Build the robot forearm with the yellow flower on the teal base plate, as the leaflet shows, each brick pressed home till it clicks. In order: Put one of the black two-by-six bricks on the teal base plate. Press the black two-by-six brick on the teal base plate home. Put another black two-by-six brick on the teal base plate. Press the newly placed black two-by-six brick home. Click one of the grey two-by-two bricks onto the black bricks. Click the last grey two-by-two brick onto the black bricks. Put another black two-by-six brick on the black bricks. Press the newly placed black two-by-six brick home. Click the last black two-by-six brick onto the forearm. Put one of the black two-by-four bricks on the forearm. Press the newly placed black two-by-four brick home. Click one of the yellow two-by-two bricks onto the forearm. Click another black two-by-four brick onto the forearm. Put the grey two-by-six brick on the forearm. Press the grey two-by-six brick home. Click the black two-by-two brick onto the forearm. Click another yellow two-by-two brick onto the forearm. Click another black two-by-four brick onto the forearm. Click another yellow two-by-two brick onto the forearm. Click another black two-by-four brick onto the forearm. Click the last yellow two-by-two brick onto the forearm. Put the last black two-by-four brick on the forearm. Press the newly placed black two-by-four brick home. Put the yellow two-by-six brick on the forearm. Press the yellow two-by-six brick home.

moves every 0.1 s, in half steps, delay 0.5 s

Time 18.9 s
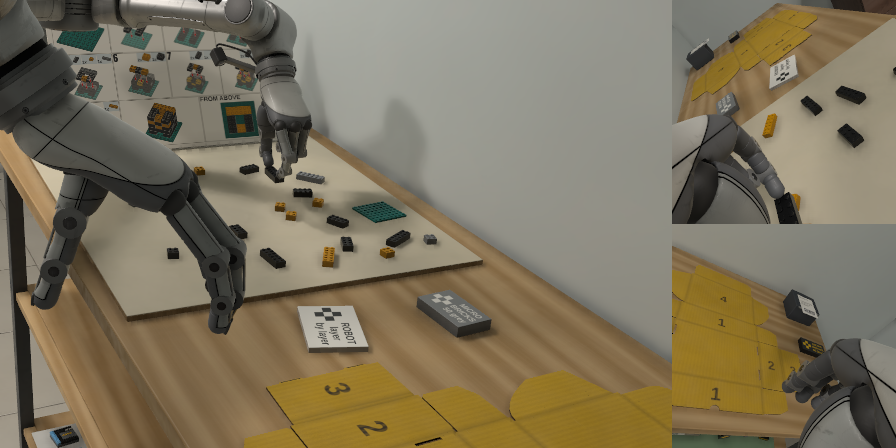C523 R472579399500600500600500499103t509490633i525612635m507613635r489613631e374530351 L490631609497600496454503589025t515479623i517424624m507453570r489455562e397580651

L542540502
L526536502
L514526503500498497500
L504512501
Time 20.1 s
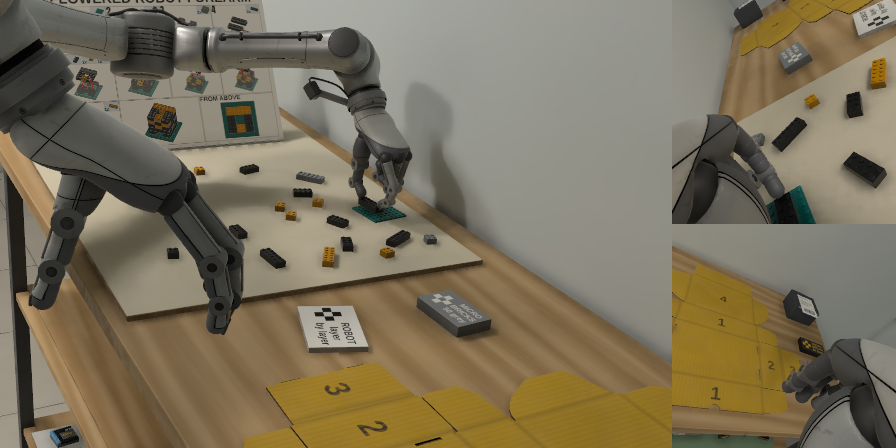C523 R472579399500600500600500499103t509490633i525612635m507613635r489613631e374530351 L527641610496600494440502580026t515479622i517424624m507452568r489454560e429591632

hold
hold
L497500497
hold
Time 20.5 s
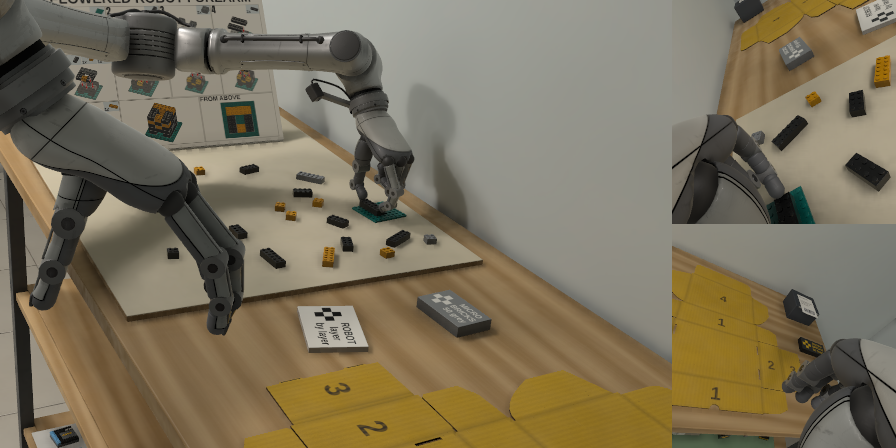C523 R472579399500600500600500499103t509490633i525612635m507613635r489613631e374530351 L527642609494600495439501579026t515479622i517424624m507452568r489454560e430591632

hold
L497500500
hold
hold
L497506500t502484496i503515494m500500501r500500501
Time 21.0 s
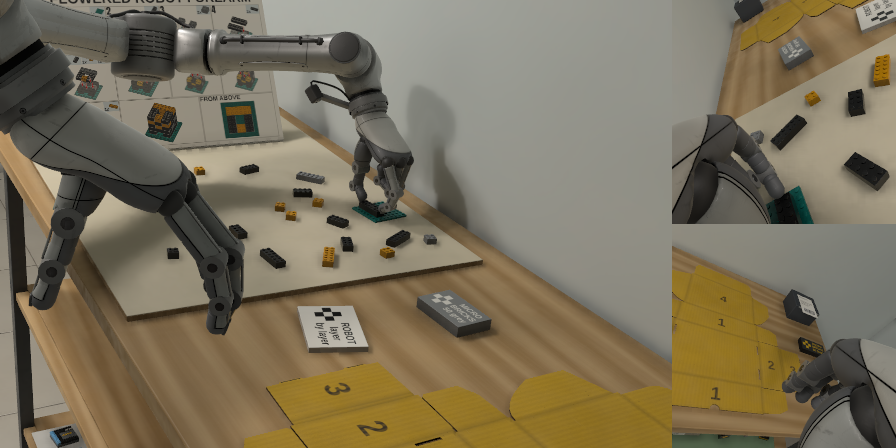C523 R472579399500600500600500499103t509490633i525612635m507613635r489613631e374530351 L527643609495600495439501579026t515480622i517424624m507452568r489454560e430591632

L497512500t502475493i504523489
L497516500t503472492i505526488
L497520500t503472492
Lt503472492m500500499
Lt503472492i504527488r500500499
L497514500t502472493
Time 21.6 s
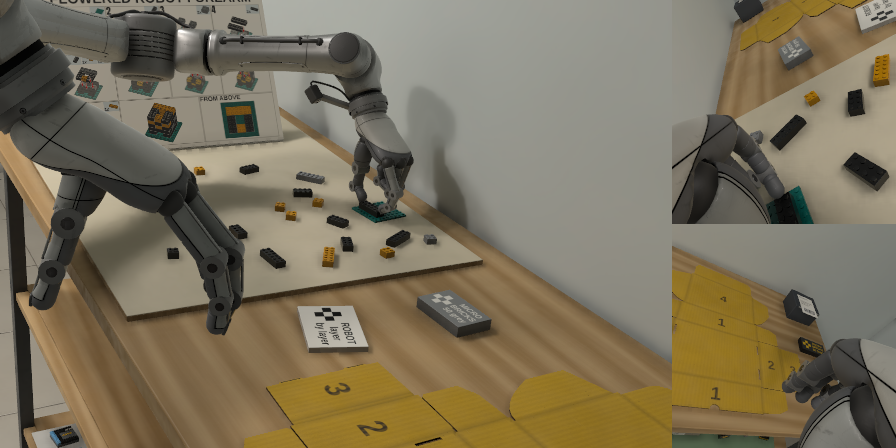C523 R472579399500600500600500499103t509490633i525612635m507613635r489613631e374530351 L527643609495600495439501579026t515480622i517424624m507452568r489454560e430591632

L496510499t502472493
L496506499500500503500t502472493
L494502500500498503500t502479495i501521491
L494502500t500493499i499507498
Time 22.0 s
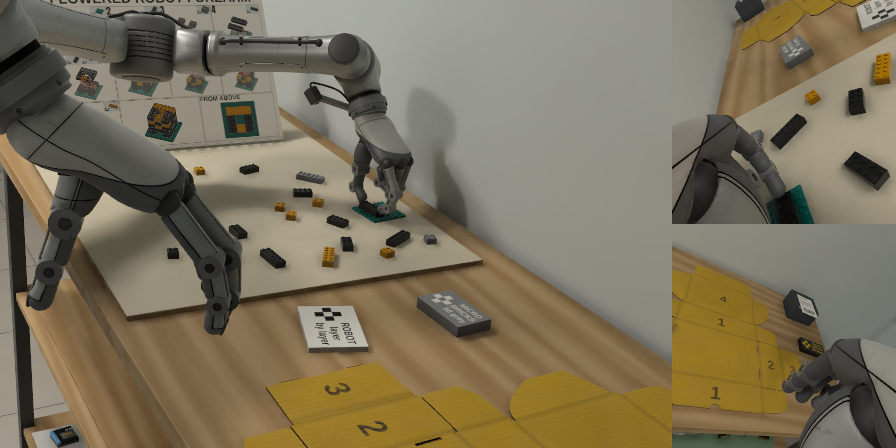C523 R472579399500600500600500499103t509490633i525612635m507613635r489613631e374530351 L527643609495600495438501579026t515480622i519424623m507452569r489454561e430592631

Lt500500499i499500500
Lt500501500i500499500
Lt500501500i501498500
Lt500502500
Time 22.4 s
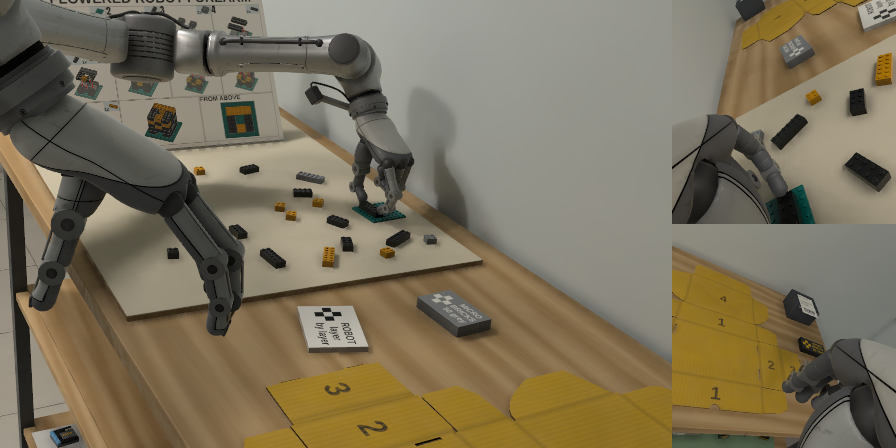C523 R472579399500600500600500499103t509490633i525612635m507613635r489613631e374530351 L528643609494600495438500578025t515480622i521425624m507452568r489454560e430591631

Lt499504502i500496500
Lt499505503i499492501m500501504r500501503
Lt499503503i497491502m500502507r500501506
Lt500500501i497496501m500502508r500501507
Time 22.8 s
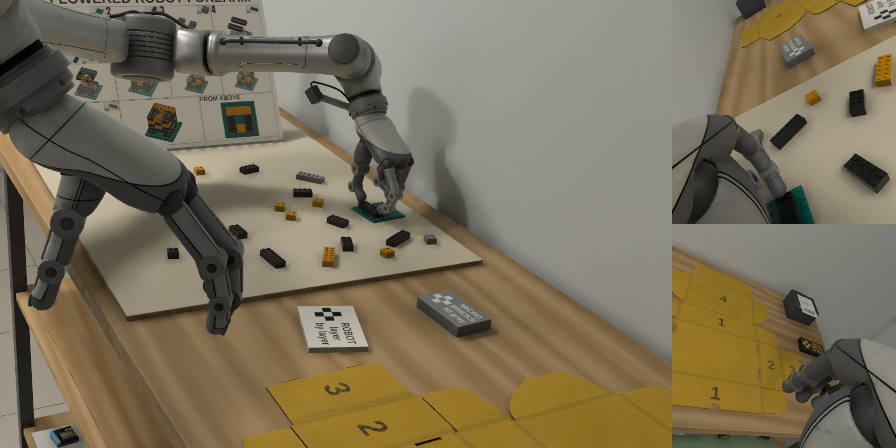C523 R472579399500600500600500499103t509490633i525612635m507613635r489613631e374530351 L527643608494600495437500578026t515480622i519424623m507452568r489454560e430591632

L497496500t501498499m500500507r500501506
L497490500t501497498m500499505r500501505
L499484501m500499504r500502504
L500484500r500501503
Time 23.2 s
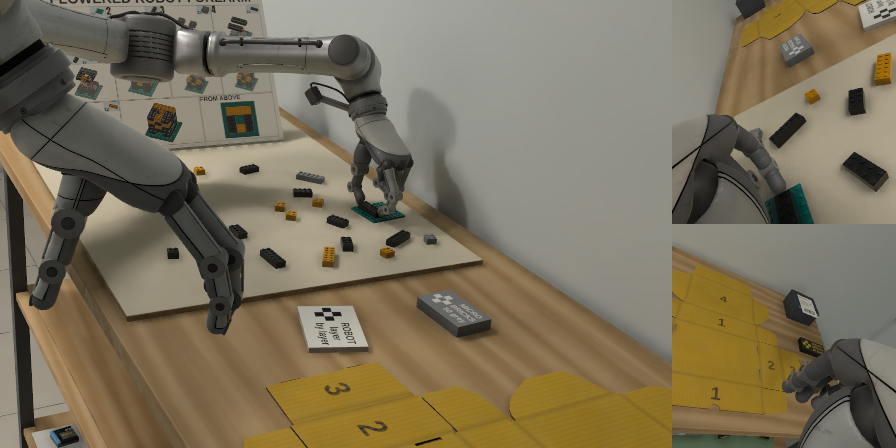C523 R472579399500600500600500499103t509490633i525612635m507613635r489613631e374530351 L527644609494600495437500578032t514484624i520420624m507452568r489454560e429592632

L499488499499500499500i499502499
L497492503496504499500t501497499i500506499
L497496506494506497500t501493499i500509499
L497498503t502490500i502510500
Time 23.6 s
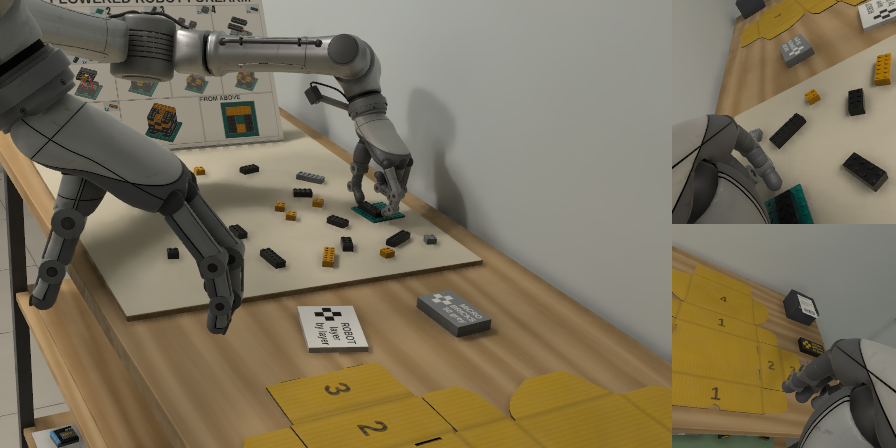C523 R472579399500600500600500499103t509490633i525612635m507613635r489613631e374530351 L527643609494600495437500578032t514483624i517416625m507453578r489455568e429591632

Lt502491500i501505500
L497498500t501494500i501505500
Li500504500
Li500503499
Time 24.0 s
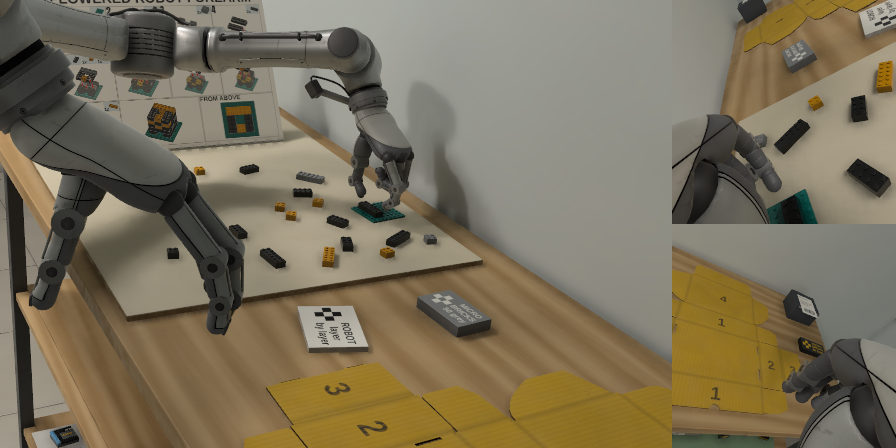C523 R472579399500600500600500499103t509490633i525612635m507613635r489613631e374530351 L527641609494600494438501578031t514482623i516417624m507453580r489457571e430590632

L497500500t501492498i501508497m500500498r500500498
Lt500499500i500501500m500500501r501500500
Lt500495499i500505499m500500499r500500499
L499502499t499502501i499497502m500500501r500500501
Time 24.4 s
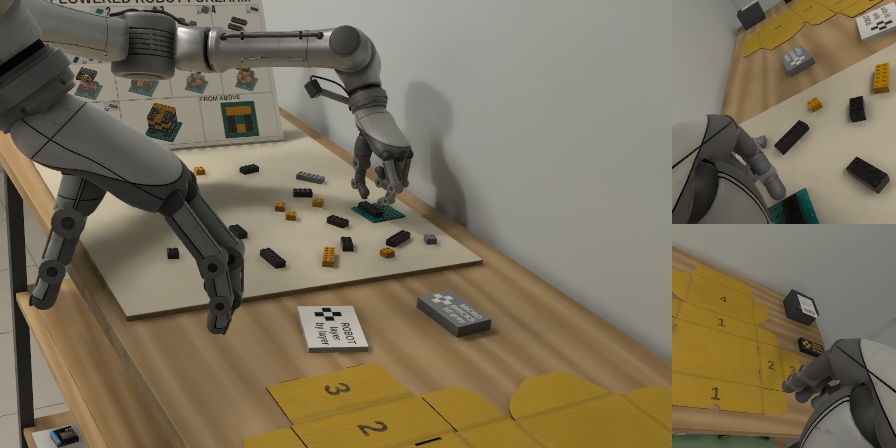C523 R472579399500600500600500499103t509490633i525612635m507613635r489613631e374530351 L527641609495600492439503580016t516472622i518426624m507453580r489456571e429591632

L499506499i500498501
L499516501500500503500
L499524501500500508500i500499500
L500530500502500510500
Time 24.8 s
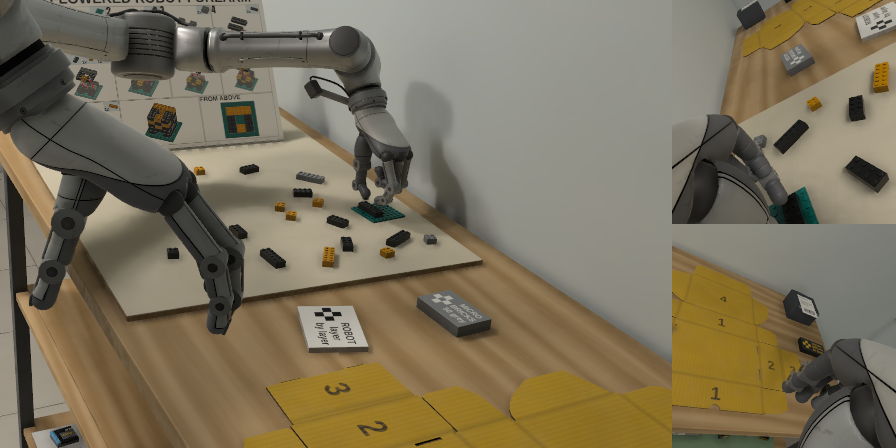C523 R472579399500600500600500499103t509490633i525612635m507613635r489613631e374530351 L527641609495600492439503579009t517467622i518432622m507453579r489456570e429591632

L500540500503500508500
L497540500507502498500t500499501i500501501
L493538499511502488500t500494500i500504500m500500498r500500498
L492538503501500484500t500493500i500505500m500500496r500500497
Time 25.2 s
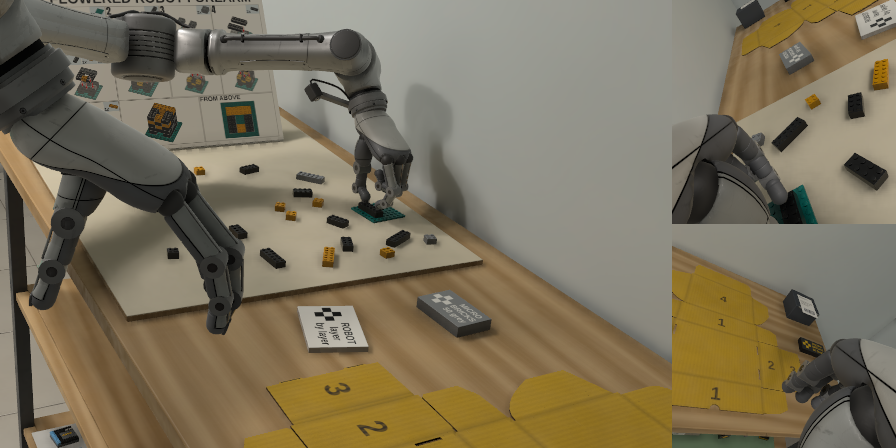C523 R472579399500600500600500499103t509490633i525612635m507613635r489613631e374530351 L527642609495600492439503579010t517468622i518431624m507453580r489456571e430591631

L492536506487500488500t501492500i501505500r500500497
L496538507480502500500t501491500i501506499m500500497r500500497
L499536504485502513500t500495502i501506499m500500497r500499497
L499524501497500511500t500497502
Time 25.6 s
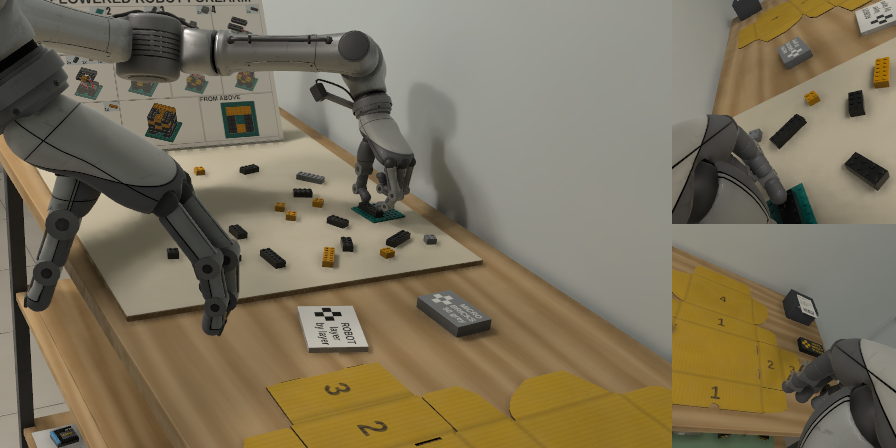C523 R472579398500600500600500499103t509490633i525612635m507613635r489613631e375530351 L527643609492600495439499579011t517470620i518432621m507453580r489456571e433591629

L497510500510500504500t500497501i501507499m500500498
L496498501t499499502i500503500m500500501r500500501
L494484503t498507503i499496501m500500504r500501504e497484509
L494472503t498511503i498490502m500500506r500501505
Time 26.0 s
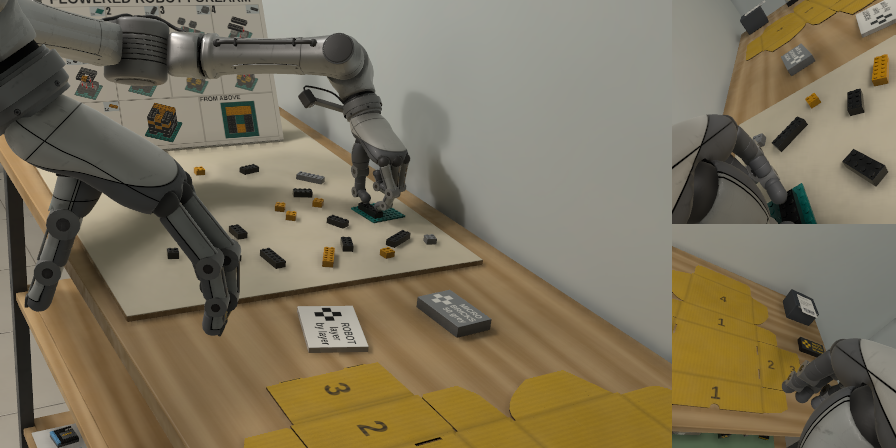C523 R472579399500600500600500499103t509490633i525612635m507613635r489613631e375530351 L527643609501600491440507579008t517466619i518431622m507453576r489456568e429594631

L494466503t498510502m500500505r500501504
L496472499
L499478499r500500501
L500486500
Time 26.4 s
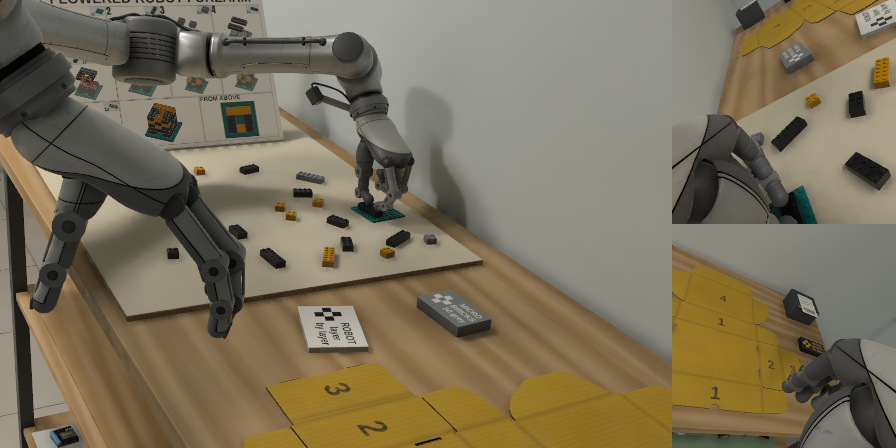C523 R473579399500600500600500499103t509490633i525612635m507613635r489613631e374530351 L528643609495600492440504580002t518462619i519435621m507453573r489455566e430592631

hold
hold
hold
L486490486t500503500i500496500
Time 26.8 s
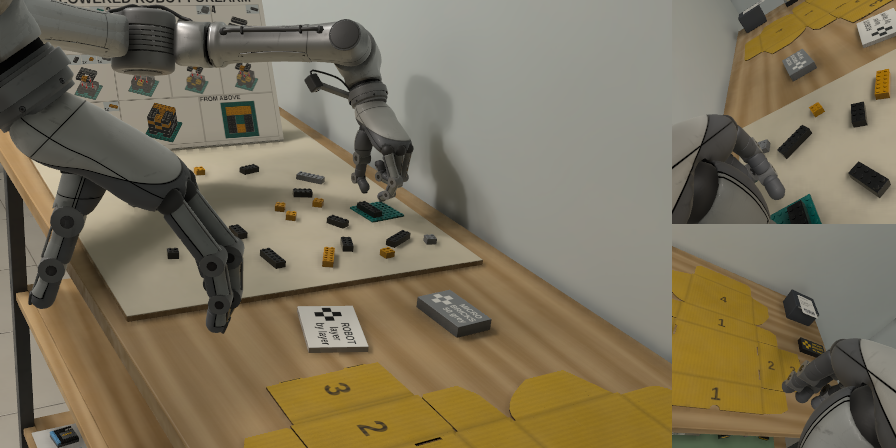C523 R472579399500600500600500499103t509490633i525612635m507613635r489613631e374530351 L527638609495600492440504580017t516473622i517426623m507453580r489457571e430589633

L473482468t499507500i499493500
L459476447501500499500t498510502i499490502
L445476430503502497500i499493503
L432484412503504497500
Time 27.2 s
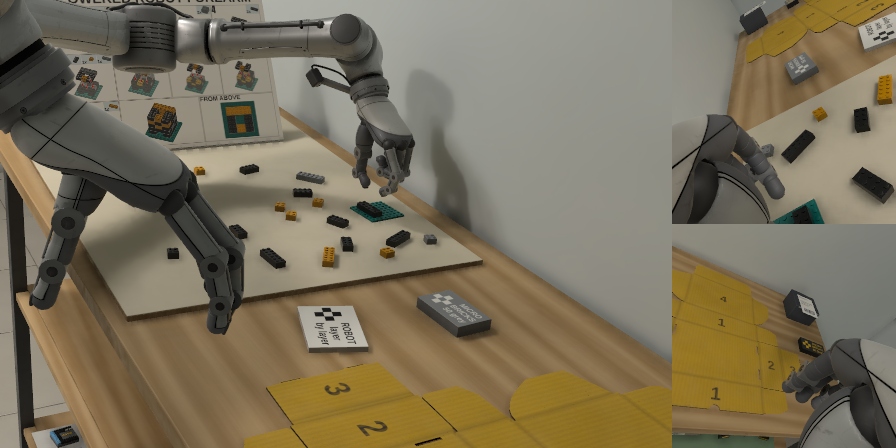C523 R472579399500600500600500499103t509490633i525612635m507613635r489613631e374530351 L527636609495600492440504580018t516473622i517425623m507453580r489457571e430588633

L423492401503504497500
L420498395504504496500
L422500397504504496500
L429504407501504496500
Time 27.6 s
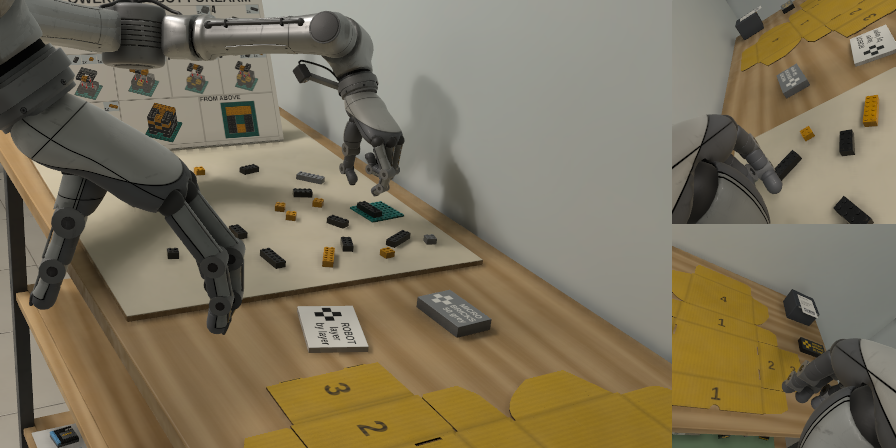C523 R472579399500600500600500499103t509490633i525612635m507613635r489613631e374530351 L521632601496600493440503580030t514481623i516417624m507453580r489457571e425588636

L438512418500504497500
L451522436
L461530451500502500500
L475528468
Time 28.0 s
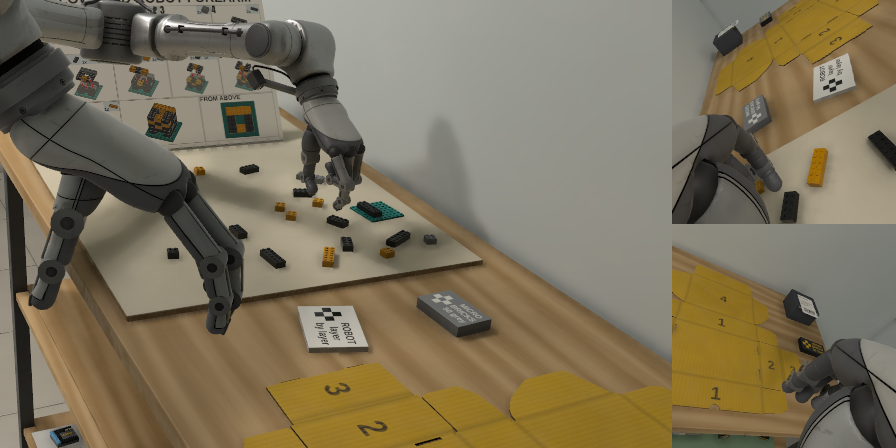C523 R472579399500600500600500499103t509490633i525612635m507613635r489613631e374530351 L505631580499600497442502581034t514484624i516415626m507453580r489457571e415588642

L483522481
L490512490
hold
hold
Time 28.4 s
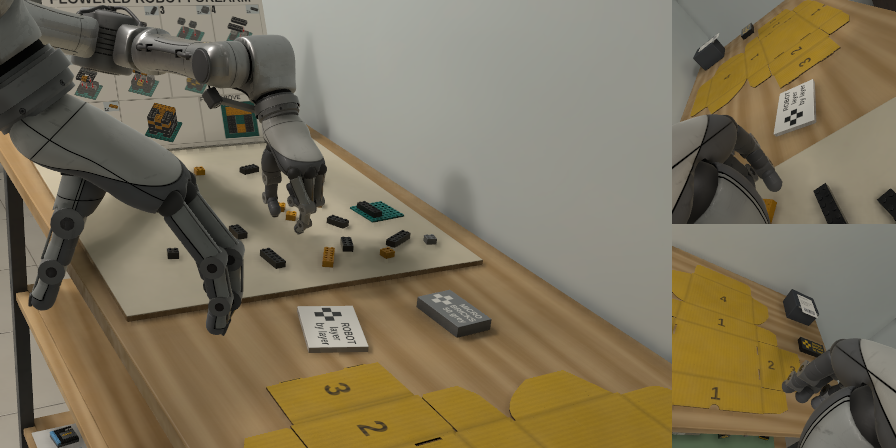C523 R472579399500600500600500499103t509490633i525612635m507613635r489613631e374530351 L493634564501600498444502582034t514484624i516415626m507453580r489457571e412592642

hold
L499506499
L499514496
L499516496
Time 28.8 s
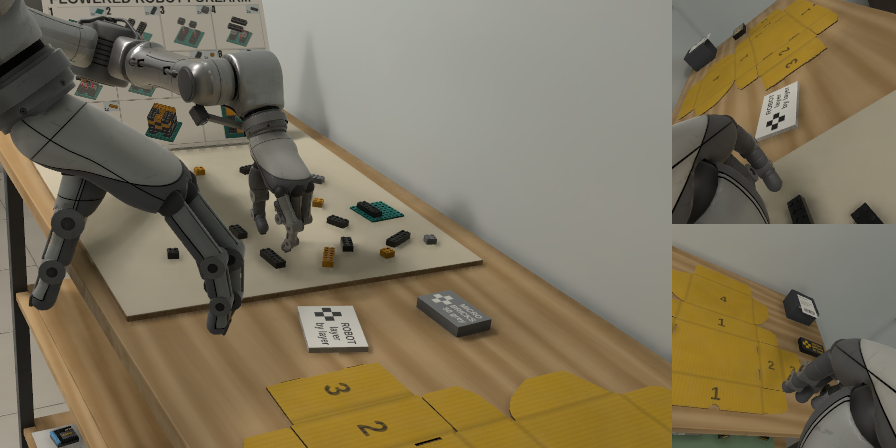C523 R472579399500600500600500499103t509490633i525612635m507613635r489613631e374530351 L490639560501600498444502583034t514484624i516415626m507453580r489457571e412597641

L499512496
L497512497
L497514500
L499512501
L499506501t500498498i500501498
L497502500t501495498i500505497
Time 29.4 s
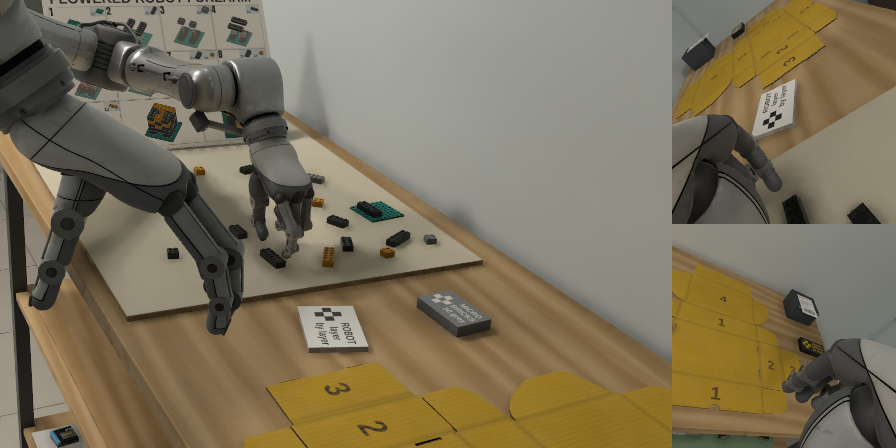C523 R472579399500600500600500499103t509490633i525612635m507613635r489613631e374530351 L490641559501600498444502583034t514484624i516415626m507453580r489457571e412598640

hold
Li501504499
Li500504500
Li500505500
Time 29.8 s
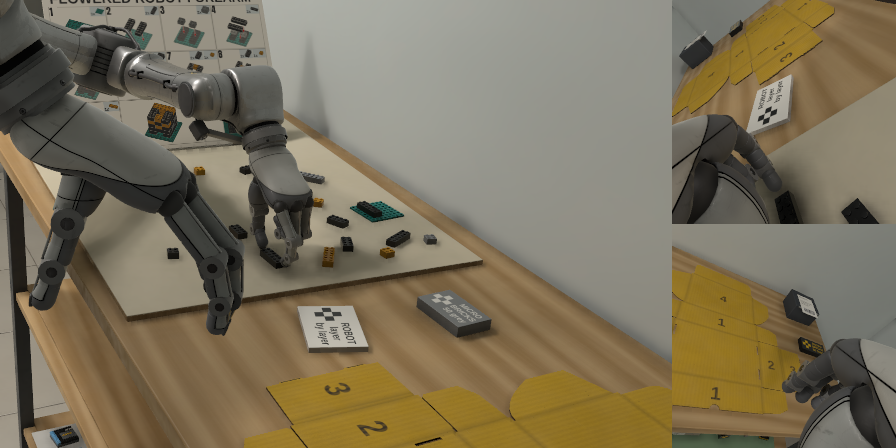C523 R472579399500600500600500499103t509490633i525612635m507613635r489613631e374530351 L490644558501600498444502583034t514484624i516415626m507453580r489457571e412600639

Lt500498500i500505500
Lt500501500i500501499
Lt500497500i501503499m500500499r500500499
Lt500496499i501504498m500500497r500500497
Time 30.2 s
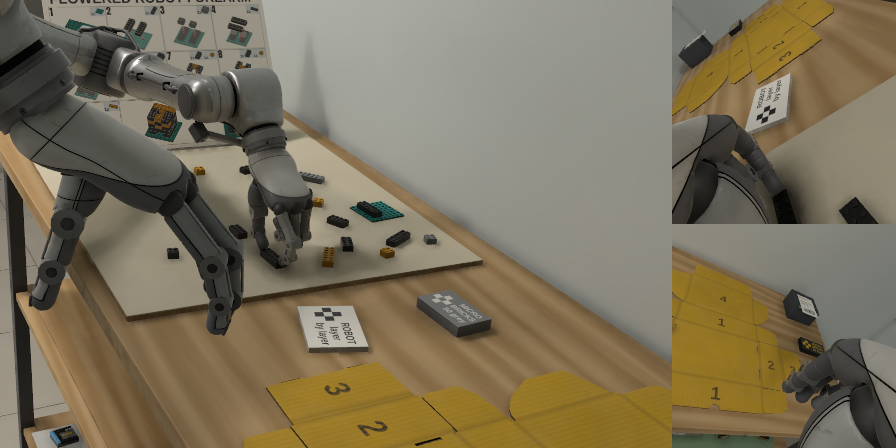C523 R472579399500600500600500499103t509490633i525612635m507613635r489613631e374530351 L490644558501600498444502583027t515479622i517420623m507453580r489457571e411600639

L499498501t501495499i501505499
L499486501t500495499m500500496r500500497
L500470503t500495499m500500497r500500497
L504450510t500494499i500506499m500500497r500500497
L513440521t501493499i501507499m500500497r500500497
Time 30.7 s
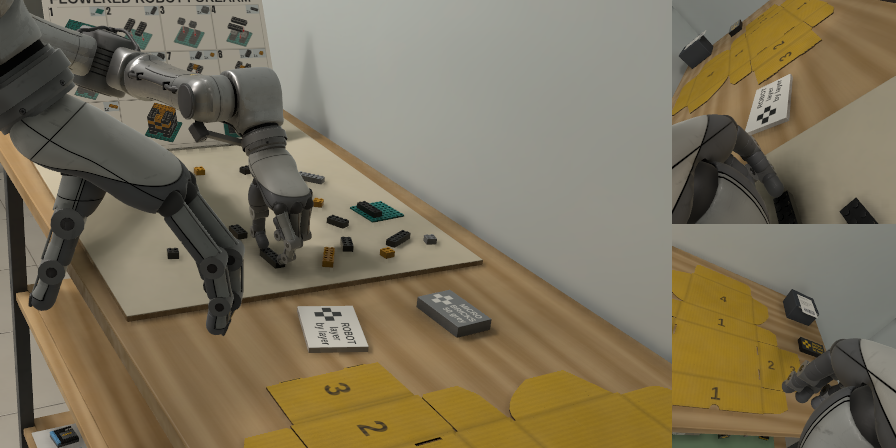C523 R472579399500600500600500499103t509490633i525612635m507613635r489613631e374530351 L490644558501600498444502583026t515480623i517423623m507453580r489457571e412600639

L535450547499498501500t501492499i501508498m500500497r500499497
L555468575497498503500t501491498i502509497m500500497r500499497
L570484592497498503500t501491498i501509497m500500497
L574496596499498504500t501491498m500500497r500499498
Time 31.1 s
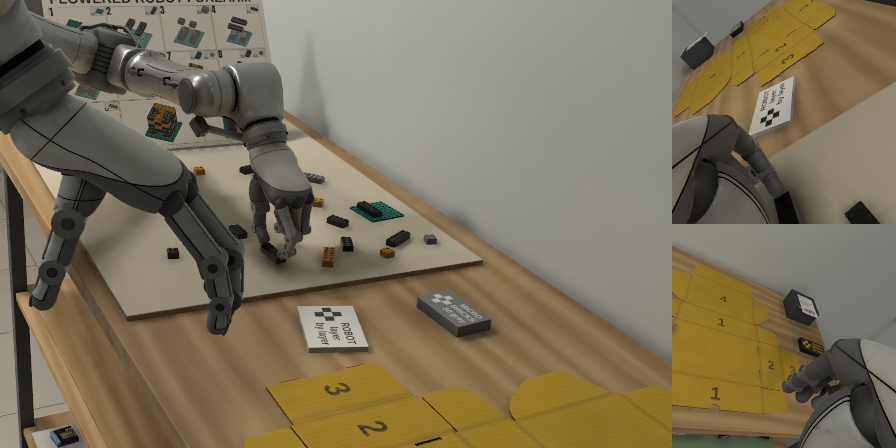C523 R472579399500600500600500499103t509490633i525612635m507613635r489613631e374530351 L490642558501600498444502583025t515479622i517423623m507453576r489457568e412599640

L575498598
L573498598499498501500t501491498m500499498r500499498
L570498595499498501500
L568500591500498503500
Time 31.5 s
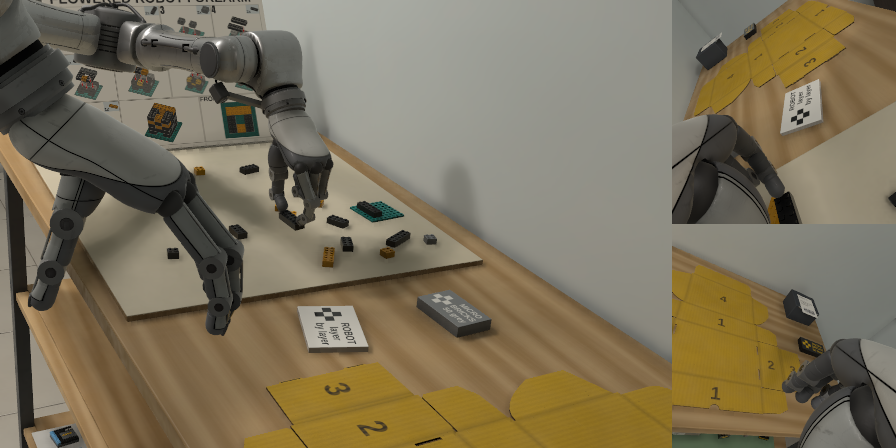C523 R472579399500600500600500499103t509490633i525612635m507613635r489613631e374530351 L498631568500600497443502582025t515479622i517423624m507453572r489456563e414590642

L561506581
L551516568501498501500
L541524553
L530528540
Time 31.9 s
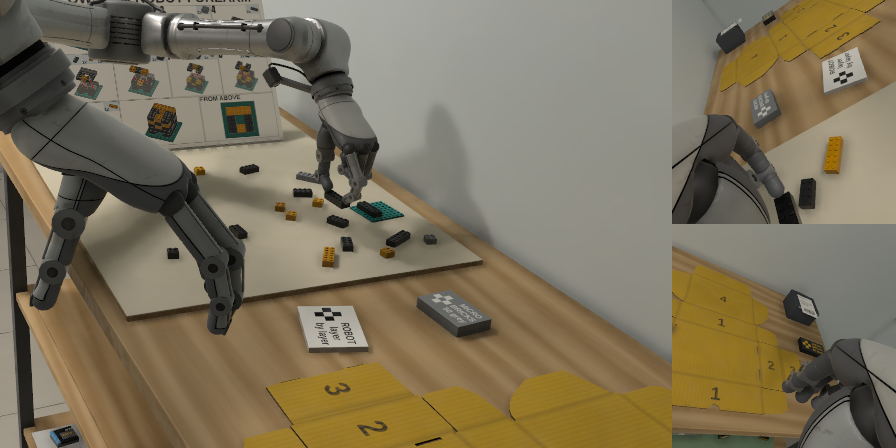C523 R472579399500600500600500499103t509490633i525612635m507613635r489613631e374530351 L512631587498600496443502582025t515479622i517423624m507453569r489455562e420587640

L519528527
L509522517
L503510508501500499500
hold
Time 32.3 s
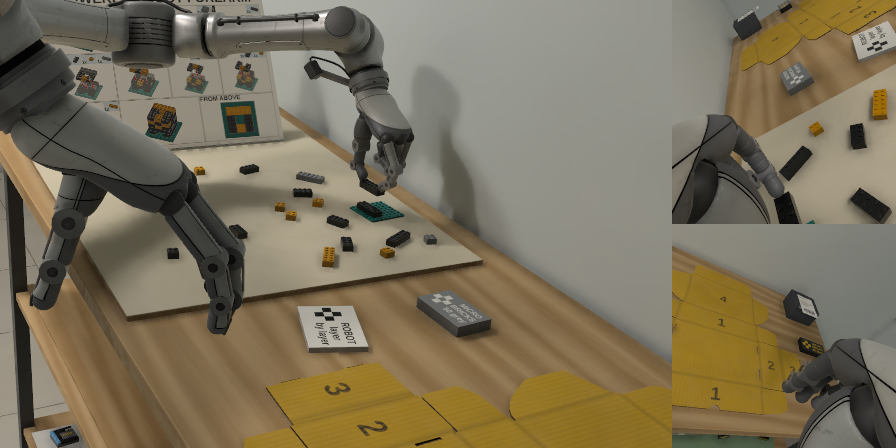C523 R472579399500600500600500499103t509490633i525612635m507613635r489613631e374530351 L527633607495600493442503581025t515479622i517423624m507452568r489454560e430586633

hold
hold
L499504499499498504500
L499510499497498509500
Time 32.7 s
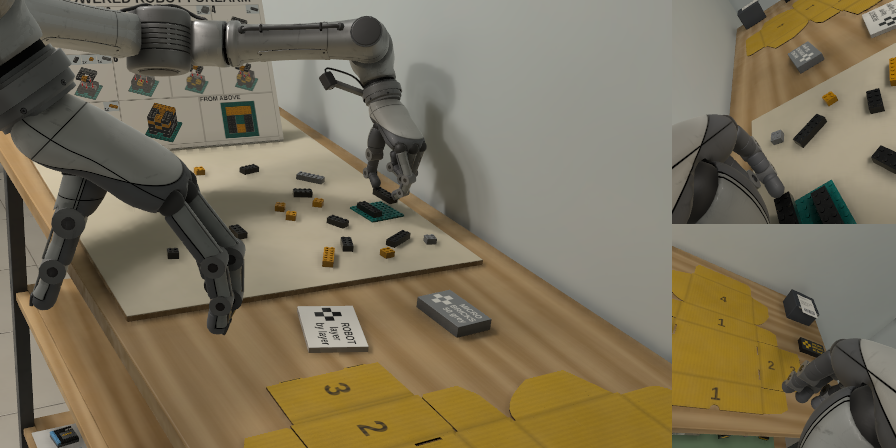C523 R472579399500600500600500499103t509490633i525612635m507613635r489613631e374530351 L533639614495600494441502581025t515479622i517423624m507452568r489454560e436587627

L500512497497498506500
L497512497
L496508499500500500500
L497506500
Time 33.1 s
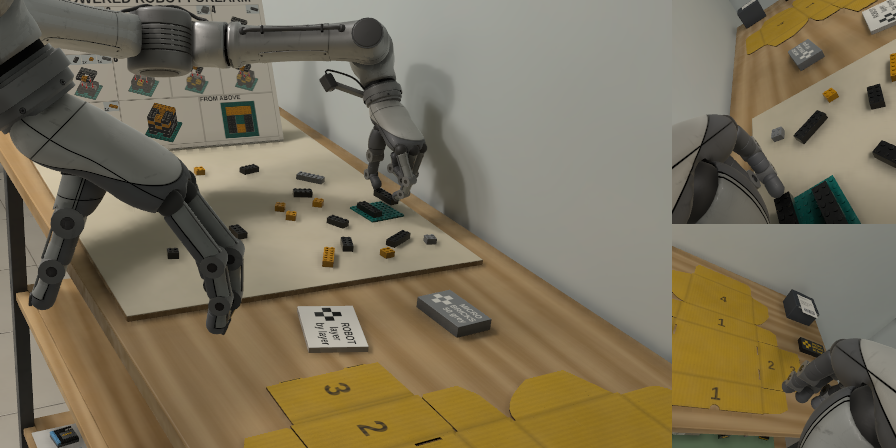C523 R472579399500600500600500499103t509490633i525612635m507613635r489613631e374530351 L533639614495600494441502581025t515479622i517423624m507452568r489454560e437587627

L497504500
hold
hold
L499500501
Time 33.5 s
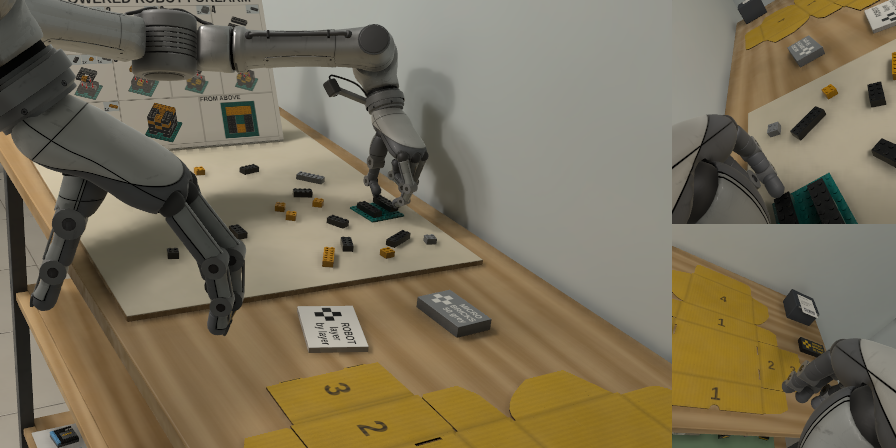C523 R472579399500600500600500499103t509490633i525612635m507613635r489613631e374530351 L533642613492599492440501580025t515479622i517423624m507452568r489454560e439588625

hold
L499500501
hold
hold
L497506500t502488498i502512496r500499500
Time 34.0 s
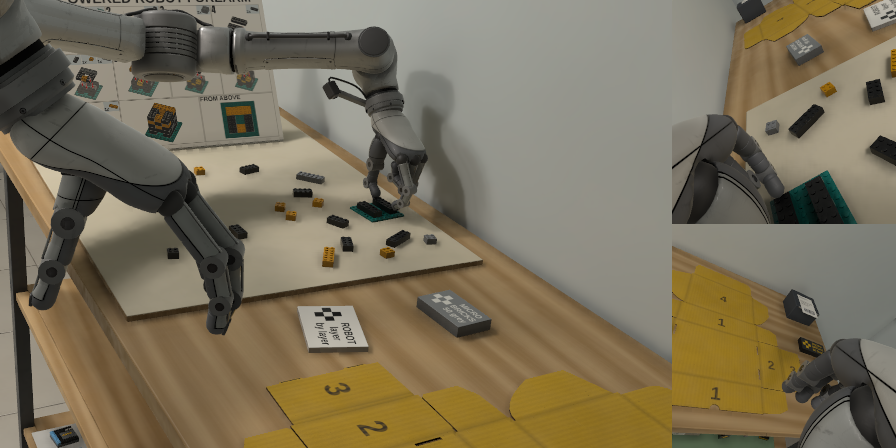C523 R472579399500600500600500499103t509490633i525612635m507613635r489613631e374530351 L533643613492599492440501580025t515479622i517423624m507452568r489454560e439588624

L497510500t502480495i503520492m500500501r500500501
L497516500t503473492i505526488
L497520500t503472492i505527488
Lt504472492r500499499
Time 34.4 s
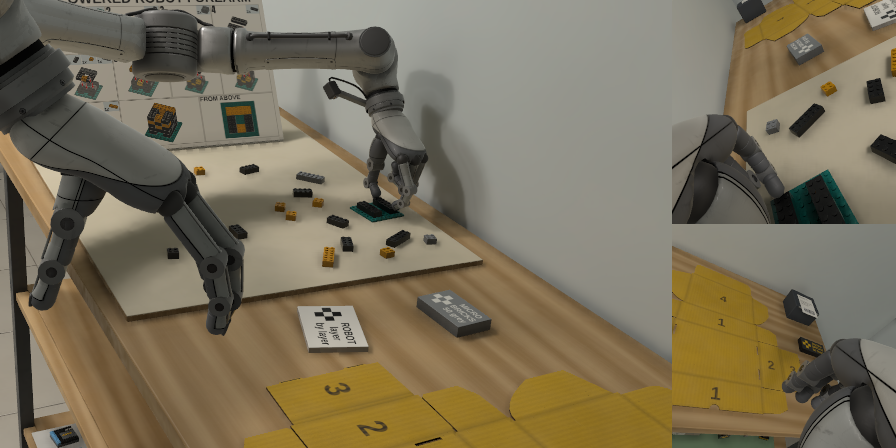C523 R472579399500600500600500499103t509490633i525612635m507613635r489613631e374530351 L533643614492599492440501580025t515479622i517423624m507452568r489454560e439588624

Lt502473492m500500499
L497514500t502472492
L497510500t502472493
L497506500t502472492
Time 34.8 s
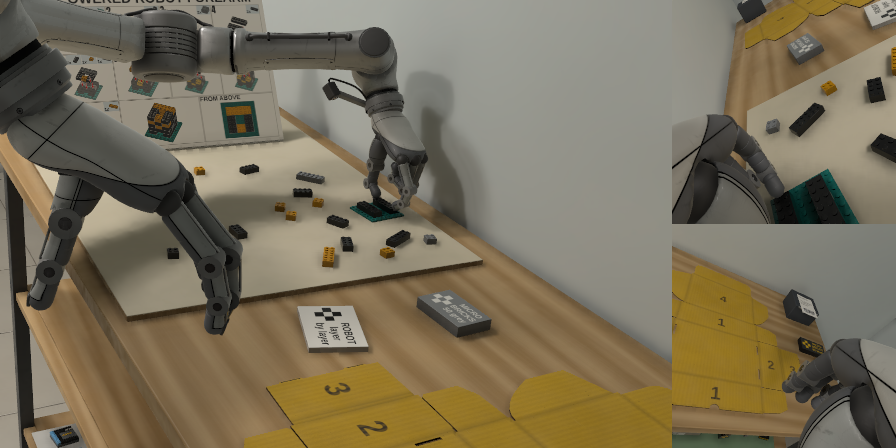C523 R472579399500600500600500499103t509490633i525612635m507613635r489613631e374530351 L533643614492599492440502580025t515479622i518423624m507452569r489454561e440588624

L497502500499500501500t502479495i502521492
Lt500493499i500508498
L496502499500500500500t500501500i499500500
Li500499500
Lt500501500i500498500
